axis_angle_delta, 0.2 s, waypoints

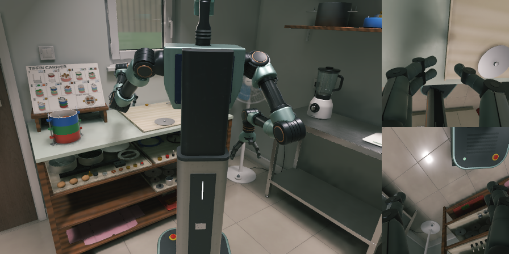R 162 -268 794, 0 0 -100, 0 100 0, 126, tips 0 -75 146, 12 74 147, -12 74 147. L 557 393 952, 7 -12 -99, 50 -85 14, 28, tips 0 23 146, 12 -22 147, -12 -22 147. Base. Camera -1060 124 1465, 92 -7 -38, -6 -100 3

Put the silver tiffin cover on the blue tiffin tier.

right position: 0.0 0.0 0.0; index: 0.0 0.0 0.0; middle: 0.0 0.0 0.0
left position: 1.6 -5.7 -1.7; rotation: 0.38 0.08 -0.92 5.4; gripper: 2.8; thumb: 0.0 0.0 0.0; index: 0.0 0.0 0.0; middle: 0.0 0.0 0.0
base: 0.0 0.0 0.0
